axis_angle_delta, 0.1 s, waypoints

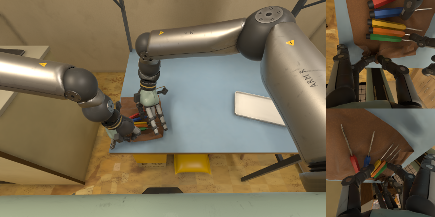R 449 71 35, -38 12 -92, -73 -65 22, 28, tips 0 -24 145, 23 99 132, 0 22 147, -23 101 131. L 367 119 33, 7 -20 -98, 12 -97 21, 0, tips 0 0 143, 23 -84 143, 0 -16 145, -23 -86 142. Base. Camera 127 1 574, 57 -1 -82, -1 -100 0

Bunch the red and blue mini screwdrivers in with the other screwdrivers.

right position: 0.4 0.0 0.0; rotation: 0.95 0.19 -0.25 0.1; gripper: 2.8; thumb: 0.0 -0.1 0.0; index: 0.0 0.3 -0.3; middle: 0.0 0.1 0.0; ring: 0.0 0.3 -0.3
left position: -0.1 0.0 0.1; rotation: -0.91 -0.38 -0.16 0.1; thumb: 0.0 -2.2 -1.5; index: 0.0 -0.5 -0.4; middle: 0.0 3.4 -2.0; ring: 0.0 -0.3 -0.2
base: 0.0 0.0 0.0
